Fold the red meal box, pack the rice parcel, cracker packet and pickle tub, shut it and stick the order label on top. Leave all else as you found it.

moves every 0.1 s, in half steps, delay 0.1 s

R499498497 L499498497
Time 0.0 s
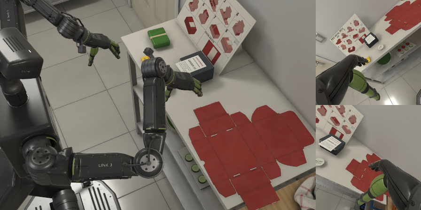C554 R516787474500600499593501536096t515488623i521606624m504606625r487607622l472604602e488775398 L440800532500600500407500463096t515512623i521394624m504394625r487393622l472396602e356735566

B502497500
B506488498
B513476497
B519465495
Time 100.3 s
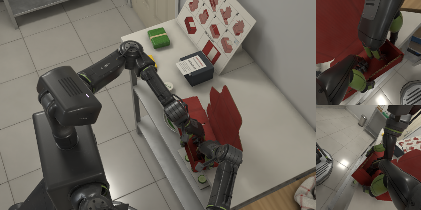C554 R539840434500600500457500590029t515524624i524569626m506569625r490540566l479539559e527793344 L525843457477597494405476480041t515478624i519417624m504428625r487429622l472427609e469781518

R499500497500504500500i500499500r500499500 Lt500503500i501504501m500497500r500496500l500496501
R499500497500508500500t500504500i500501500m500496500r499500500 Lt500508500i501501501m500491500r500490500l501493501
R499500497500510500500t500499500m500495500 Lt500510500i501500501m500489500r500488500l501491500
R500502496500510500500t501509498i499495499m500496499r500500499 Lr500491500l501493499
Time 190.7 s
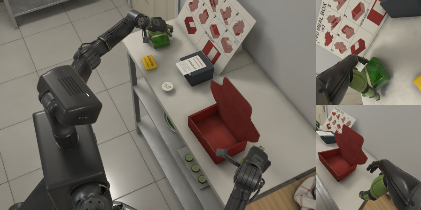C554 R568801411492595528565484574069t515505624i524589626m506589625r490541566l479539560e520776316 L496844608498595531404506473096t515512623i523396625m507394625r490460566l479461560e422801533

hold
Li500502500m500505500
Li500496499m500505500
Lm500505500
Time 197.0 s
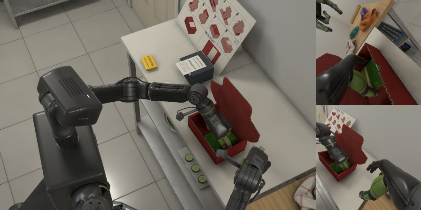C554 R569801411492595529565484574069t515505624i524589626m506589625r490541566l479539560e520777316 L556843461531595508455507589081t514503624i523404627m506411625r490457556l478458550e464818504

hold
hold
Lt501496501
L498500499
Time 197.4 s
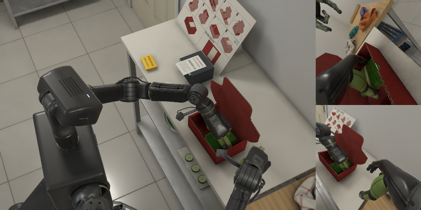C554 R569801411492595529565484574069t515505624i524589626m506589625r490541566l479539560e520777316 L556843461530595509455506589089t513508624i523401626m507407625r490457556l478458550e464817505

Lt501495501
L498494499t501495501i500502501
L498466499t501495501m500501500
L494434500i500503501
L482414502
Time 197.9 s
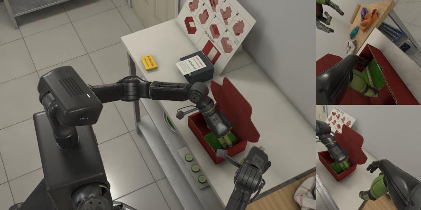C554 R569802411492595529565484574069t515505624i524589626m506589625r490541566l479539560e520777316 L556838461530595509455506589084t514504625i523404627m507407625r490457556l478458550e465816505

L467412506500498500500t500499500i500499500m500497500r500501501l500501501
L455426527500496500500t500503499i500498499m500492500r500500503l501503503
L450448551497492501500t500504499r500501504l500501504
L450470573495482502500i501497499r500503505l500501503
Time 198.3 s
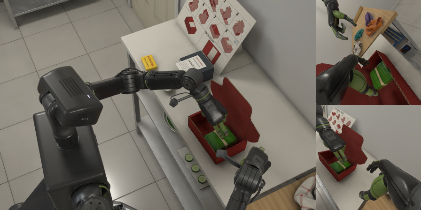C554 R569801411492595529565483574069t515505624i524589626m506589625r490541566l479539560e520777315 L548822465531595509453506588085t514504625i523404627m507402626r490458558l479460552e465811510

L451484586494472504500i501495498r500503504l500501506
L455492587493468506500r500502504l501501504
L458494584491468505500i500495498r500500502l501500504
L459494581491466505500i500495498r500500502
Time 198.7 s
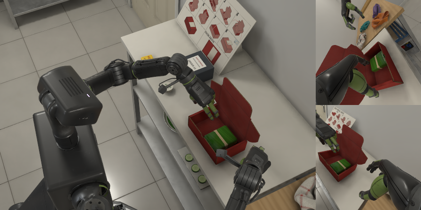C554 R568801411492595529565484574069t515505624i524589626m506589625r490541566l479539560e520777315 L538819483525596510435509576089t514506624i523405627m507400625r490461564l479461558e452810520

L459494581494466504500
L457496582494466504500r500500502
L456498584493466506500r500499501
L453498585493466506500
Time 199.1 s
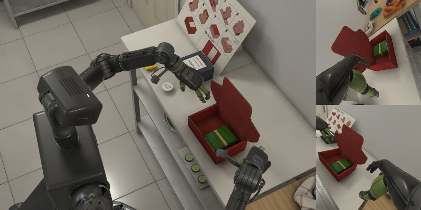C554 R569801411492595529565484574069t515505624i524589626m506589625r490541566l479539560e520777315 L529818501520597511418510556089t514506624i523404627m507400625r490461565l479461559e438808527

L451498586494466504500
L449500585494468504500
L448502587493468506500
L448504587493466506500
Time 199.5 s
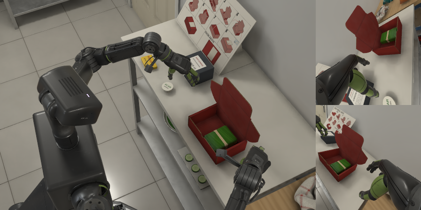C554 R568801411492595529565484574069t515505624i524589626m506589625r490541566l479539560e520777316 L518819520513599510406510533089t514506624i523404627m507400625r490460566l479461559e423804532

L447506584494466504500
L445506584494468504500
L443508583494468504500
L444510581494468504500
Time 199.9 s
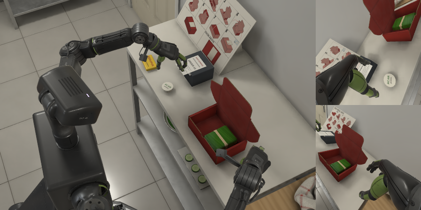C554 R568801411492595529565484574069t515505624i524589626m506589625r490541566l479539560e520777316 L506820539508599507401507507089t514506624i523404627m507400625r490460566l479461559e409797535

L442510580493468506500
L440512580493468506500
L443512579496468505500e463472496
L441514578496468505500
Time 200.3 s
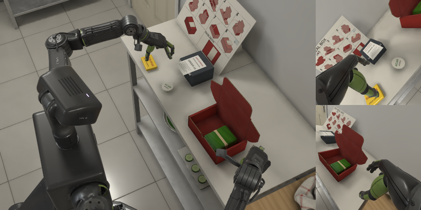C554 R568801411492595529565484574069t515505624i524589626m506589625r490541566l479539560e520777316 L494823558503600503402503482089t514506624i523404627m507400625r490460566l479461559e397786535

L442516571494470504500
L463510544497480503500
L486502514
hold
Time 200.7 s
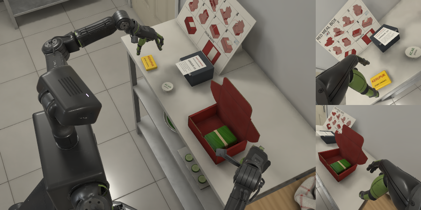C554 R568801412492596528565484574069t515505624i524589626m506589625r490541566l479539560e520777316 L484827570501600500406501465089t514506624i523404627m507400625r490460566l479461559e393791533

hold
hold
hold
L497496497
L496494494
